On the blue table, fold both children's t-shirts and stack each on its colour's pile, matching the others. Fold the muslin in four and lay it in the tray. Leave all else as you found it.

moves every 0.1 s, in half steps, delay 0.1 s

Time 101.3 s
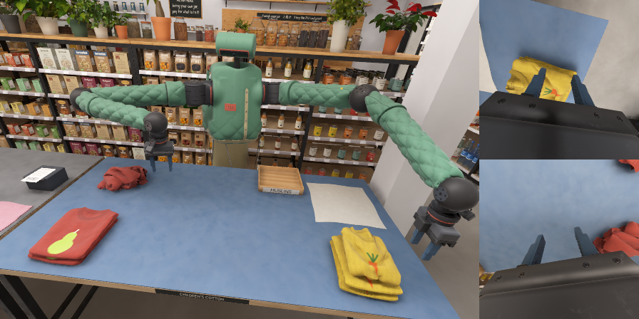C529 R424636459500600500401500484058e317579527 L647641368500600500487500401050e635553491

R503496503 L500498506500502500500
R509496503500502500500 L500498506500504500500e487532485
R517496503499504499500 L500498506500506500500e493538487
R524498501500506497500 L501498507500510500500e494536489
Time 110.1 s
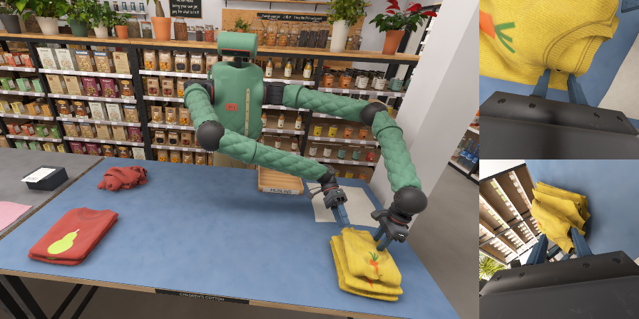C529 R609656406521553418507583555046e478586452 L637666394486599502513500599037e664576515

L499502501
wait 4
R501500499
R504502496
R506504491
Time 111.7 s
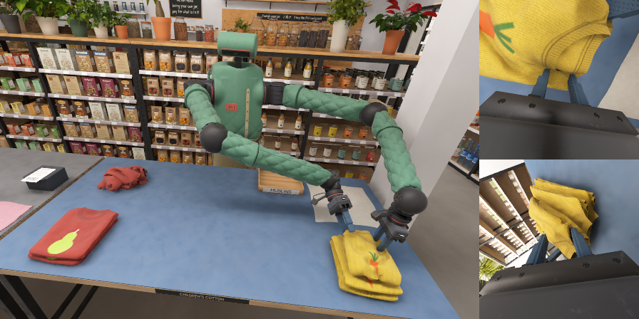C529 R612659400520553418507583555046e481589453 L637666394486599502513500599037e664576514

hold
hold
hold
hold
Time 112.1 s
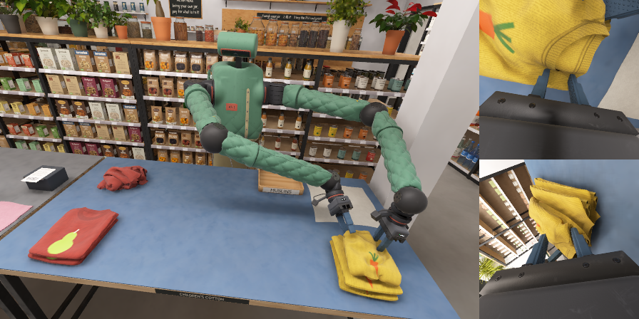C529 R612659399521553418507583555046e481589453 L637666394486599502513500599037e664576514

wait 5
R499496501500500500490 L499502501500500500493
R499498501500500500482 L499502499500500500490
L497502497500500500490
R496500501500500500478 L497502497500500497490
R496500501 L497502500500500497490
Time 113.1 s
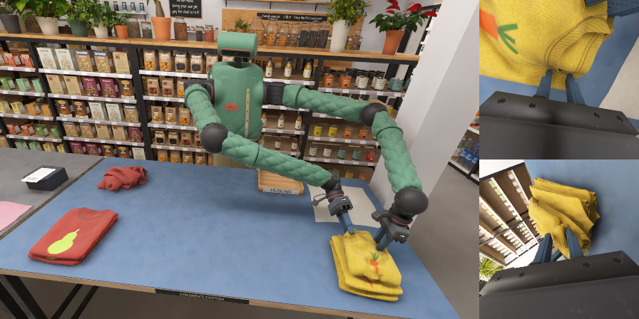C529 R613659399520553418507583556021e481589453 L637666393485599501513500599027e664576514

R497500503500500500490 L496502499500500500490
R499498501500500500490 L497502497500500500490
R499498501500500500495 L496502499500500500491
R499500501500500500495 L496502496501500499493
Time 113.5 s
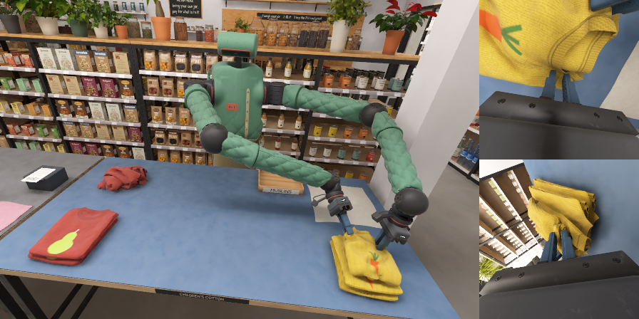C529 R612660399520553418507583556004e481589453 L637666392486599501512501599007e663576513

L496502496
hold
L496502499
L497502500
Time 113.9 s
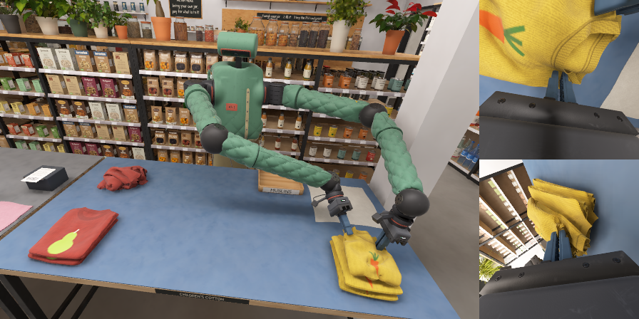C529 R613660399520553418507583556004e481589453 L637666391486599502512500599006e662576512

hold
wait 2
R497498500501500499500 L497500500499500501500
R497496497504500499500 L496498499497500500500
R497494492507500499500 L496494496494500500500
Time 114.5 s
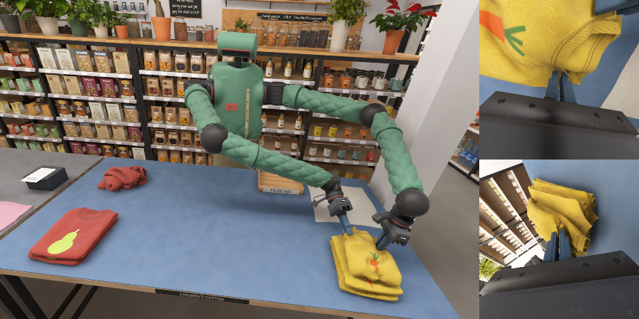C529 R613660399521554418507583556004e481590453 L637666391486599502512500599006e662576512

R496490487511500500500 L496488493493500501500
R494486480516500498500 L496482490493500501500
R493482479521500498500 L496474487490500501495
R488478475525502497500 L496466484487500502500
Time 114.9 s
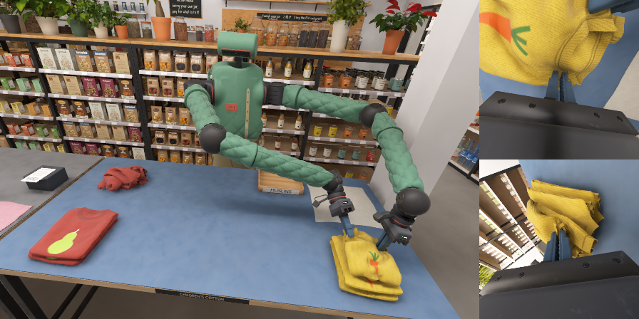C529 R612659395521562424508576564004e479589452 L637664389485599497512505599005e663576513

R486472472528502497500 L496460484486500503500
R481468473530502498500 L494454483484500502500
R480464475533502498500e507508501 L494450483484500502500e493494493
R479462479533500498500e504502501 L493448484486500503500e493492493
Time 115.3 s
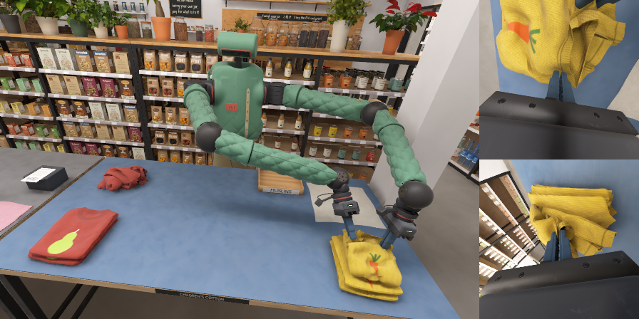C529 R609653389520576439510561579004e475587451 L636656385484598487512516598003e665573516

R477460483531500497500 L494446486486502503500e494494494
R476454487531502497500 L493444487483502503500
R474450492530502498500 L493442490483500503500
R472446495521500498500 L493440493487498502500
